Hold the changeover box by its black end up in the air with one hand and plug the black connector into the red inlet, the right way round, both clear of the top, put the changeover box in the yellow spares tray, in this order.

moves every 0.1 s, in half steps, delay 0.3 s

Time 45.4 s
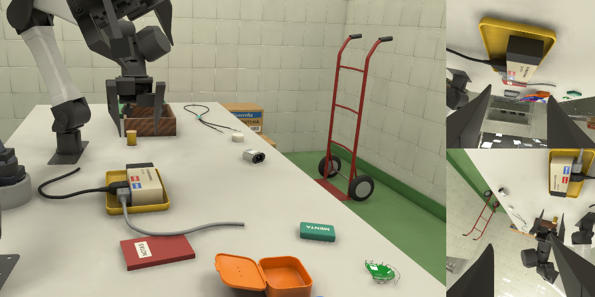C518 R472515404520563575412545485075 L454563466518566427597501525075

done
